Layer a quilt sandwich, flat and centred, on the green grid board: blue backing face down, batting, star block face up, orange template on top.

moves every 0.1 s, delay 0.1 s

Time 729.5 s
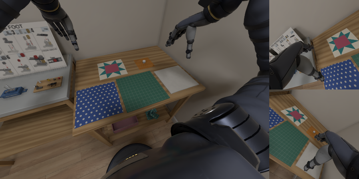C550 R545547345500600500453500588096t515488623i521606624m504606625r487607622l472604602e617548304 L432544355500600500547500412096t515512623i521394624m504394625r487393622l472396602e399529274

hold
R500498500 L500498500
R500493500e500493500 L500493500e500493500
R500486500e500487500 L500486499e500486500
R500480499e500480500 L500480499e500481500
R500475499e500475499 L500475499e501478500
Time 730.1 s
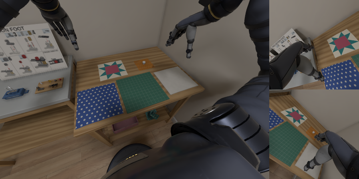C550 R545547345500600500453500588096t515488623i521606624m504606625r487607622l472604602e617548304 L432543355500600500547500412096t515512623i521394624m504394625r487393622l472396602e399529274

R500473500e500473499 L500474500e502476500
R500478500e500478500 L500479500e501479500
R499483500e500483500 L500483500e500482500
R499484500e500484500 L500483500e499483500
R500482500e500482500 L500481500e499481500
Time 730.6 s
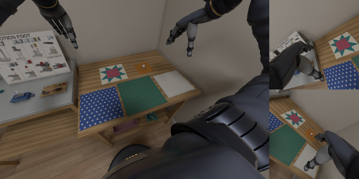C550 R545546345500600500453500588096t515488623i521606624m504606625r487607622l472604602e617546304 L432542355500600500547500412096t515512623i521394624m504394625r487393622l472396602e400528274

R500478499e500479500 L500479500e500479500
R500478499e500479500 L500479499e500479500
R500481500e500480500 L500480499e500480500
R500481500e500481500 L500481500e500481500
R500480500e500480500 L500480501e500480500
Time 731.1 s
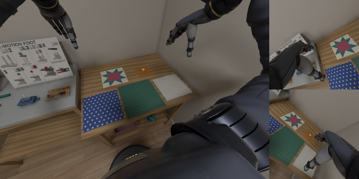C550 R545545345500600500453500588096t515488623i521606624m504606625r487607622l472604602e617546304 L432542355500600500547500412096t515512623i521394624m504394625r487393622l472396602e400528274

R500480500e500480500 L500479500e500480500
R500482499e500483501 L500482499e499482500
R500488499e499490502 L500489499e497486500
L499496500
hold
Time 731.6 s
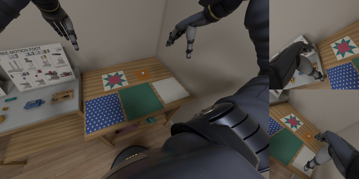C550 R545548345500600500453500588096t515488623i521606624m504606625r487607622l472604602e617549304 L432545355500600500547500412096t515512623i521394624m504394625r487393622l472396602e399530274

hold
L500498500
hold
B499500500
B490500500
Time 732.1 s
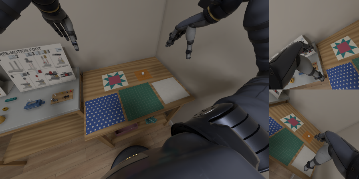C550 R545548345500600500453500588096t515488623i521606624m504606625r487607622l472604602e617549304 L432544355500600500547500412096t515512623i521394624m504394625r487393622l472396602e399529274

R500499500 B475500500
B463500500
B461500500
B469500500
B484500500
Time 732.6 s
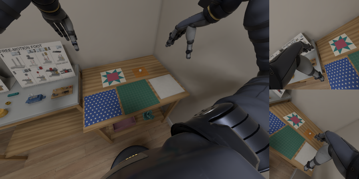C550 R545547345500600501453499588096t515488623i521606624m504606625r487607622l472604602e616549307 L432543356500600501547501412096t515512623i521394624m504394625r487393622l472396602e398530277

hold
hold
hold
hold
hold
